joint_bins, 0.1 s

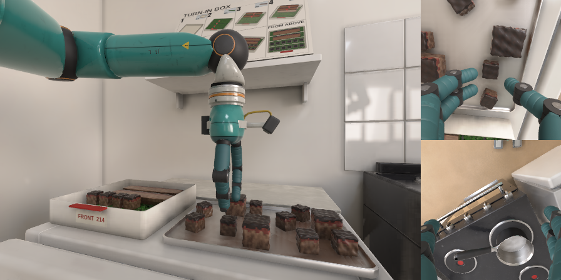R joints 133 76 -61 106 125 -115 -19, 389 -204 1169, 0 0 -100, 0 100 0, 126, tips 0 -75 146, 12 74 147, -12 74 147. L joints 94 91 -63 123 -80 87 -93, 419 291 915, 0 0 -100, -85 -53 0, 33, tips 0 26 146, 12 -24 146, -12 -24 146. Torso joints 407. Base. Head 46 0. Camera 162 65 1008, 70 72 0, 72 -70 0

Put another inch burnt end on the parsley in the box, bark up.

128 128 128 128 128 128 128 255 128 128 128 128 128 128 128 128 128 124 127 127 128 124 125 127 66 128 128 128 128 128 128 128 128 128 128 128 128 128 128 128
